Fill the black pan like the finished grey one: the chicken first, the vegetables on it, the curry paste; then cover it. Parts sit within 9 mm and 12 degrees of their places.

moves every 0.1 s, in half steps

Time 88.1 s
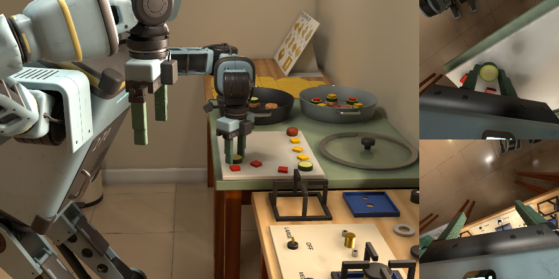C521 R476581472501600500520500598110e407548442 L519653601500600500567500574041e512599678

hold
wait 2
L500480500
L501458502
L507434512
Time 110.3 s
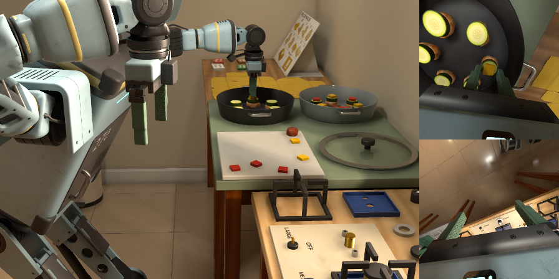C521 R476581472501600500520500598110e407548442 L543643732500600500499500600035e468592715

L503450436
L505468412500504500500
L506488399500506500500
L507498394
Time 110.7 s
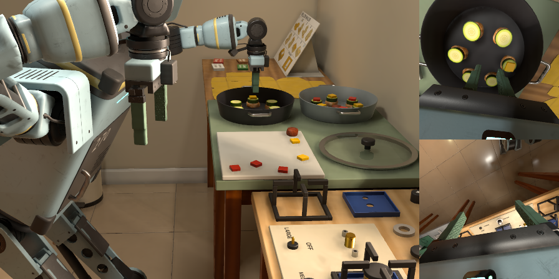C521 R476581472501600500520500598110e407548442 L544636714500600500502500600035e467591715

L507500391498504501500
L507500391498506501500
L508502393500508500500
L508502393500506500500
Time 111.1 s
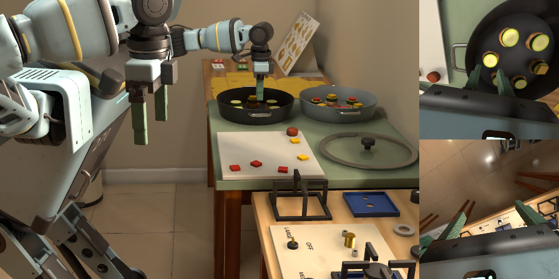C521 R476581472501600499520500598110e407548442 L546636691500600500506500600035e472592714

L507500391500506500500e541504482
L506500392498506501500e545504477
L507500391498506501500e552506472
L508502393500506500500e557508466
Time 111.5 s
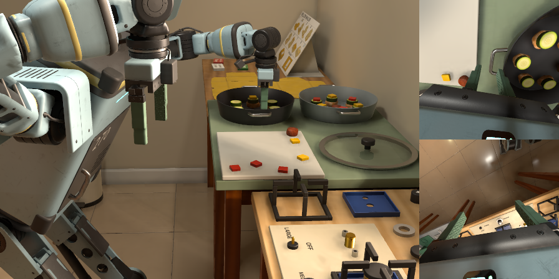C521 R476581472501600499520500598110e407548442 L547636667500600500510500600035e482594708

L508500393500506500500e557506463
L507500391500506500500
L506500392500506500500
L507500391500506500500
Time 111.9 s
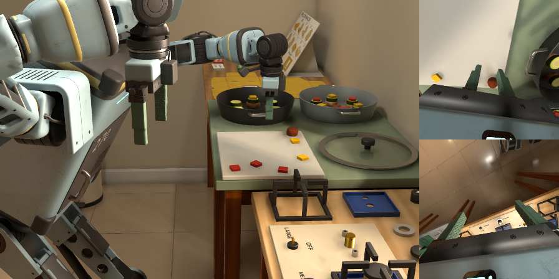C521 R476581472501600499520500598110e407548442 L548636644500600501514499599035e496595699

L508502393498506501500
L507502394498506501500
L506502392500506500500
L507504391499506498500e554496421
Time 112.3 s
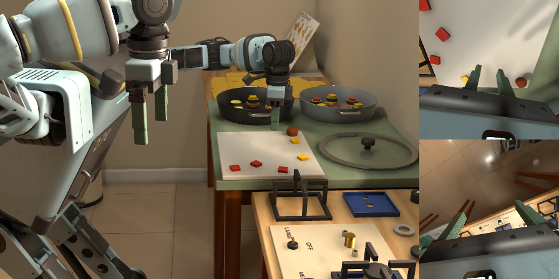C521 R476581472501600499520500598110e408548442 L549637620500600501519499598035e509597684

L507506391499506498500
L507510394500504500500
L505518395500504500500
L505528402500504500500
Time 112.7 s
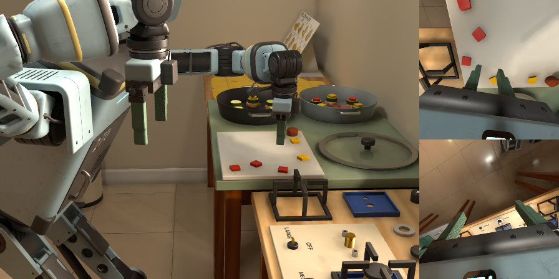C521 R476581472501600499520500598110e408548442 L551639597500600501522499597035e518598665

L504536418499504498500
L503540443
L502538472
L500524490
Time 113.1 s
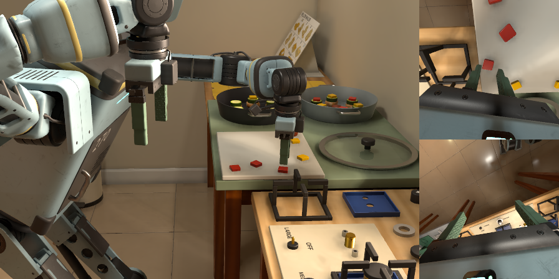C521 R476581472501600499520500598110e408548442 L551647584500600501524499597035e521602654

hold
hold
L498512501500502500500
L496522501500502503497
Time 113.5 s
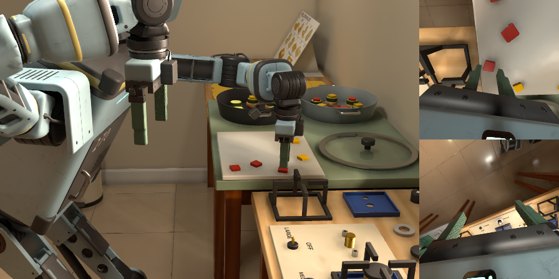C521 R476581472501600500520500598110e407548442 L551649583501600500525500597035e521603654

L496526501500502503500
L500520500500502500497
L500512500
L500502500500500500497
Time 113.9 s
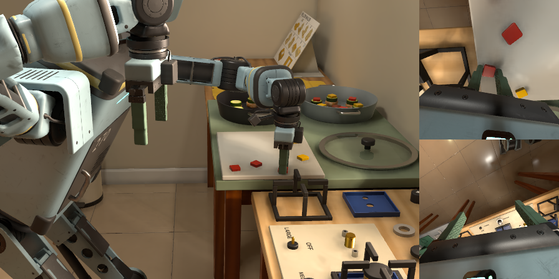C521 R476581472501600500520500598110e407548442 L551653583500600500526500597029e521605654

Le501492502
L500500500500500500497
L500500500
hold
hold
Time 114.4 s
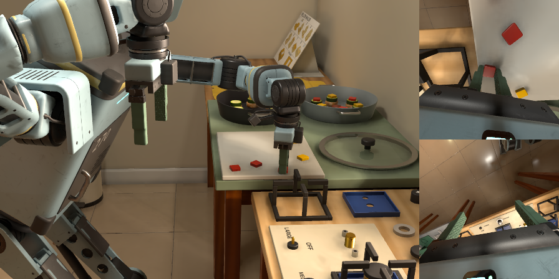C521 R476581472501600500520500598110e407548442 L551653583500600500526500597025e521604655

L500478500
L500454503
L496432515500498500500
L493422535
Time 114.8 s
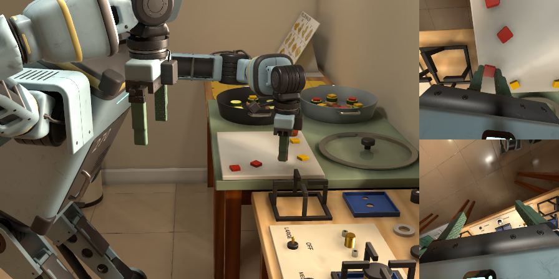C521 R476581472501600500520500598110e407548442 L550642586500600500525500597025e521601656

L489440567500496500500
L485466595500494500500e472482584
L481488610500492500500
L480496611500492500500
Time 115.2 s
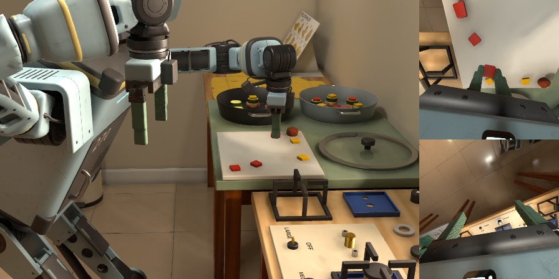C521 R476581472501600500520500598110e407548442 L547636606500600500520500598025e516597672

L480502611500494500500
L481500610500494500500
L481500610501492502500
L480500611501492502500
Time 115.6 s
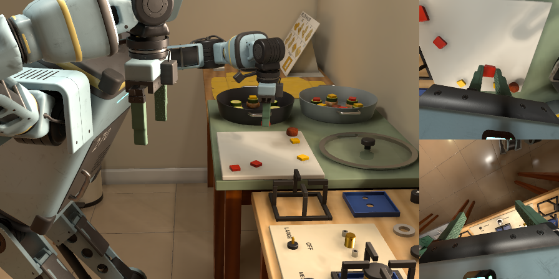C521 R476581472501600500520500598110e407548442 L543636630500600500515500599025e503597691

L480500611500492500500e424484575
L480500611500492500500
L480500609500492500500
L481500610501492502500
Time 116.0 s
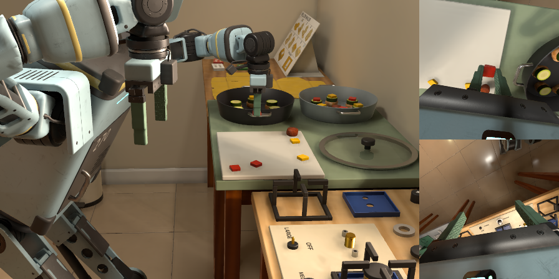C521 R476581472501600500520500598110e407548442 L539636654500600499509500600025e486594706

L481500610501492502500
L480500611500492500500
L480500611500492500500
L481500610500492500500
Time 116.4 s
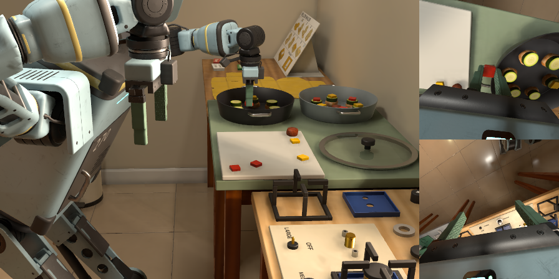C521 R476581472501600500520500598110e407548442 L534636679500600499503501600025e469592715

L481500610500492500500
L481500610502492499500
L480500611502494499500
L480502611500494500500
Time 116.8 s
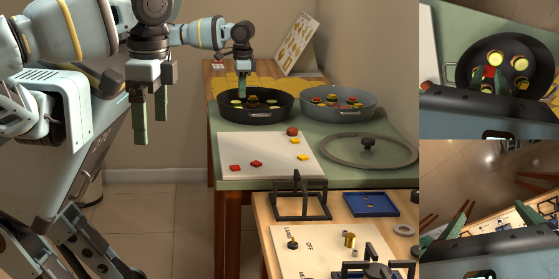C521 R476581472501600500520500598110e407548442 L530636703500600499498501600025e456588718

L482504605500494500500
L482508595501494502500
L487516571e482504503
L493520545
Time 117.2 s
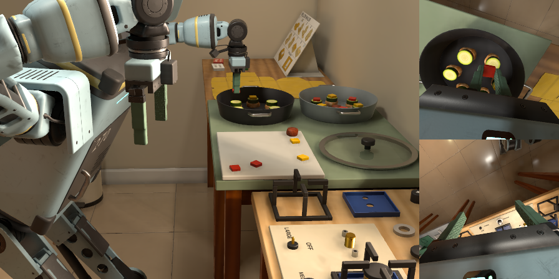C521 R476581472501600500520500598110e407548442 L527638721500600499495501600025e450587719

L498514521502500499500
hold
hold
hold
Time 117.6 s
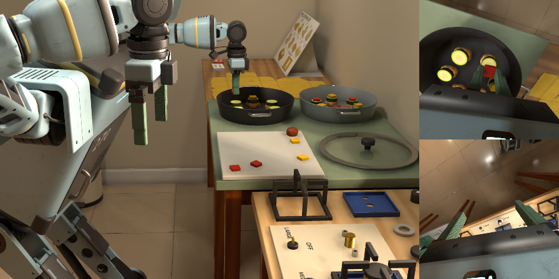C521 R476581472501600500520500598110e407548442 L527640723500600500495500600025e449588719

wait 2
L502518499500510500500
L502534499500520500500
L502538499500518500500
L501530502500510500500
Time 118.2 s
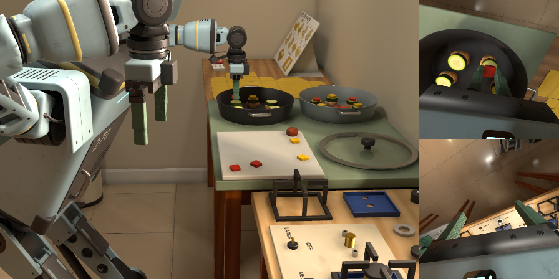C521 R476581472501600500520500598110e407548442 L527645722500600500505500600025e450588719

L500518500
L500508500500500500510
hold
hold
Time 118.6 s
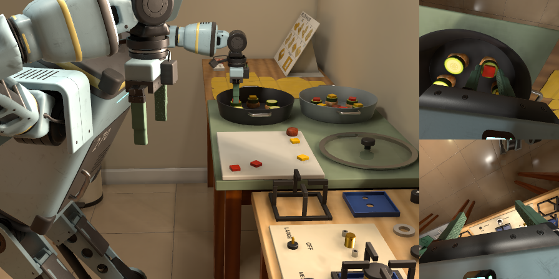C521 R476581472501600500520500598110e407548442 L527648722500600500506500600035e450588719

hold
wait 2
L499478498
L502456493
L514446468500498500500
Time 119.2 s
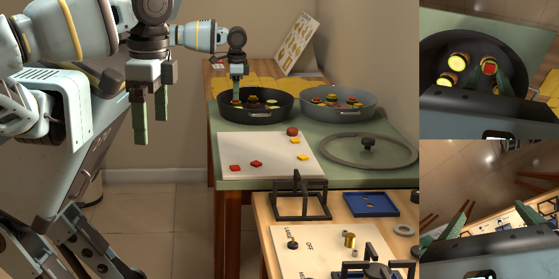C521 R476581472501600500520500598110e407548442 L527643722500600500506500600035e450587719

L530450439500496500500
L540468416500494500500
L545488403500492500500
L547498399500492500500
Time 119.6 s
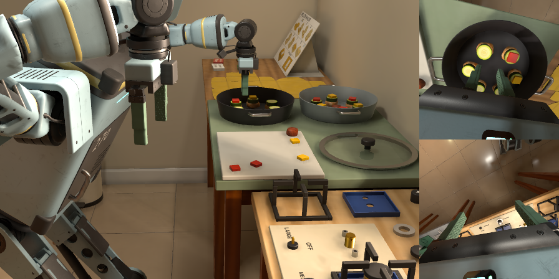C521 R476581472501600499520500598110e407548442 L535636705500600500502500600035e459589718

L547502399500492500500
L549502397500492500500
L549502397500492500500
L546500397498492501500
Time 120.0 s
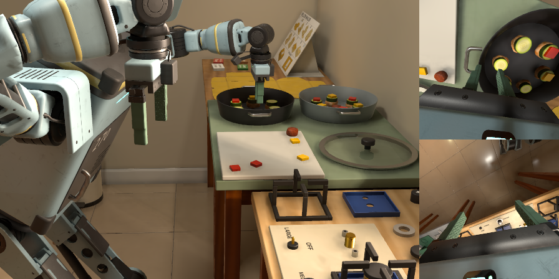C521 R476581472501600499520500598110e407548442 L545636683500600500496500600035e475593712

L547500399500492500500e577508459
L547502399500492500500
L547504399500492500500
L546510397500492500500
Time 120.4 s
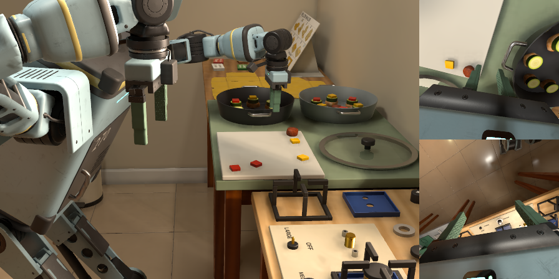C521 R476581472501600499520500598110e407548442 L556637661500600500490500599035e492595702

L546514400499492498500
L545522405499494498500
L540530416500494500500e552508440
L526536441
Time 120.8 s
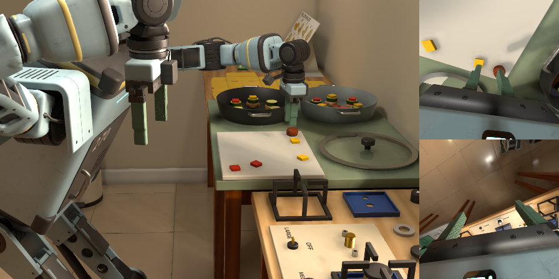C521 R476581472501600499520500598110e407548442 L564640642500600500485500599035e506598688

L515534469
L506522488
hold
L500500500
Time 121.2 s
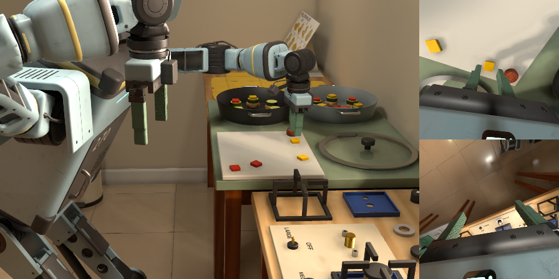C521 R476581472501600500520500598110e407548442 L567646636500600500484500599035e508600685

hold
L500502500
L501516502
L504532502500500500497
L503536500
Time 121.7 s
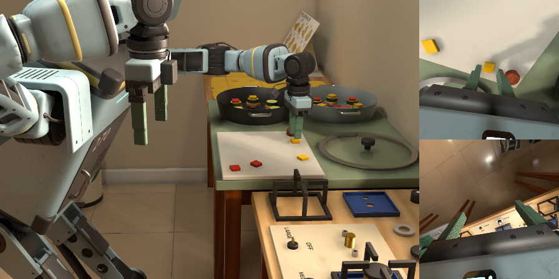C521 R476581472501600500520500598110e407548442 L567649636500600500484500599033e508601685

L500530500500500500497
L500516500
L498504501499500498497
hold
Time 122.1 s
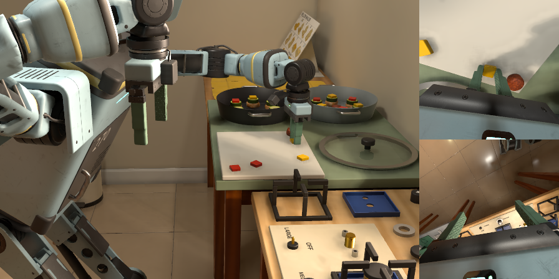C521 R476581472501600500520500598110e407548442 L567653636500600500484500599027e507603685

L500500500500500500497
hold
hold
hold
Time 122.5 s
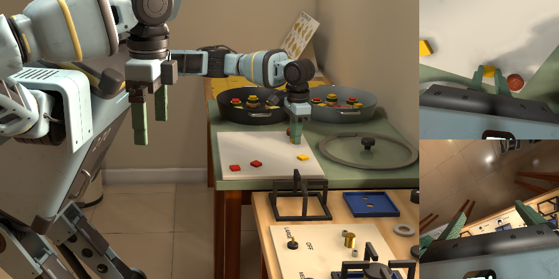C521 R476581472501600500520500598110e407548442 L567653636500600500484500599025e507603685

L500480500
L500456503
L492432513
L482422530
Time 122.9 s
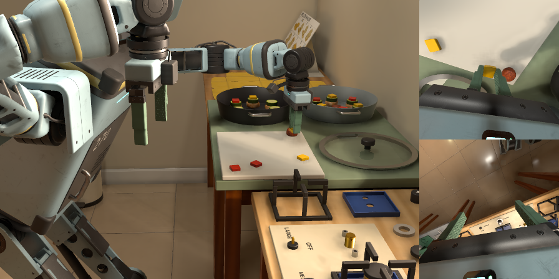C521 R476581472501600500520500598110e407548442 L566642638501600500484500599025e507600686

L467438556500504500500
L453466581e445478564
L445486594500504500500
L443496596500506500500
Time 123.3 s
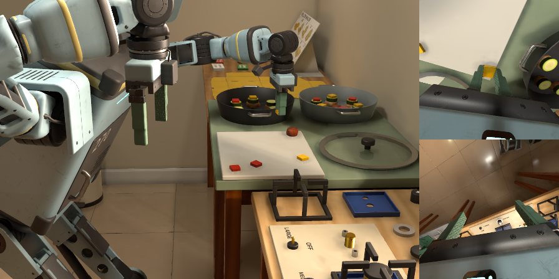C521 R476581472501600500520500598110e408548442 L556636656501600500487500599025e496595699

L442500594500506503500
L442500594500504503500
L443500596501504502500
L443500596500504500500
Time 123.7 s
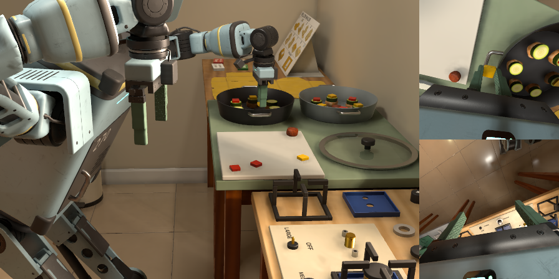C521 R476581472501600500520500598110e407548442 L544636676500600500491500600025e478593711

L443498596500504500500
L445500594500504500500
L447504590501504502500
L451508583501504502500
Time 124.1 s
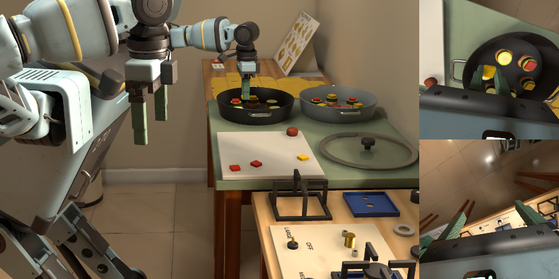C521 R476581472501600500520500598110e407548442 L532636696500600500494500600025e460590717

L463516561
L477520539
L489514518
hold
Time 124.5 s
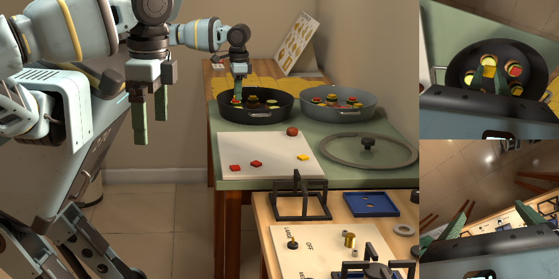C521 R476581472501600500520500598110e407548442 L527639704500600500494500600025e452587719

hold
L502500499
L502504499
L502520499500502500500
L502534499
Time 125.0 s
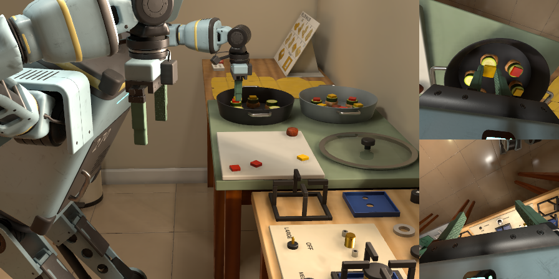C521 R476581472501600500520500598110e408548442 L528641704500600500495500600025e452587719

L502538499
L500532500
L500520500
L500508500499500498510
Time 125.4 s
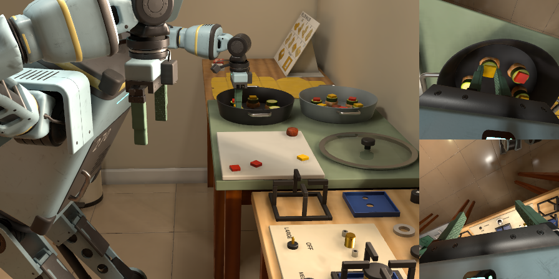C521 R476581472501600500520500598110e408548442 L528648703500600500495500600025e452588719

hold
hold
hold
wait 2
L499480498
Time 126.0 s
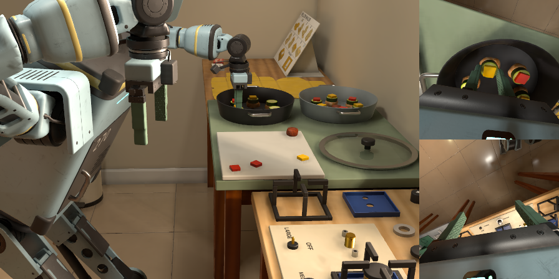C521 R476581472501600500520500598110e408548442 L528648703500600499495501600035e452587719

L500460493500502500500
L500448470500506500500
L503450443500510500500
L506466416500518500500
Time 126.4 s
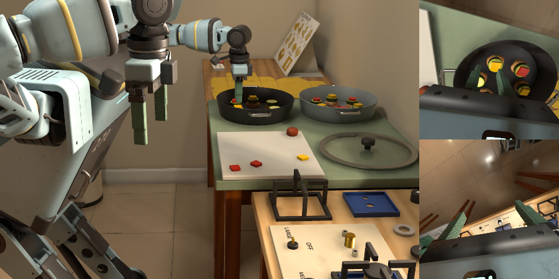C521 R476581472501600499520500598110e407548442 L528638697501600500500500600035e453587719

L505486402501524502500
L505498395501526502500
L507500394500526500500
L507500394500526500500
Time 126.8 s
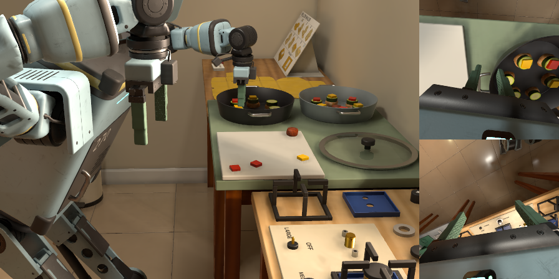C521 R476581472501600499520500598110e408548442 L529636675500600500518500598035e464591716

L507500394500526500500e571514475
L507502394498528501500e575510467
L507502394498528501500e576510465
L505502395500526500500
